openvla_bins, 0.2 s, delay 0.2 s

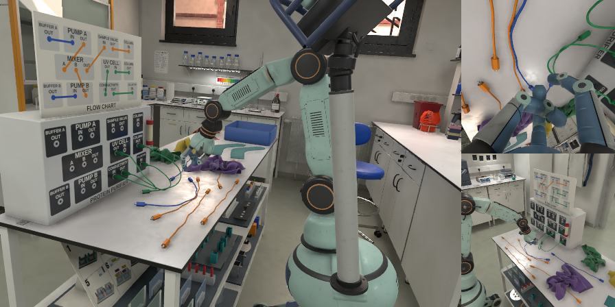R -148 53 1154, -41 81 41, -77 -55 32, 31, tips 0 31 95, 23 13 146, 13 -6 113. Base. Camera 455, 8 -96 -25

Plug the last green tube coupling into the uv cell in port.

113 133 121 127 151 137 62 128 128 128 128 128 128 128 128 128 128 128 128
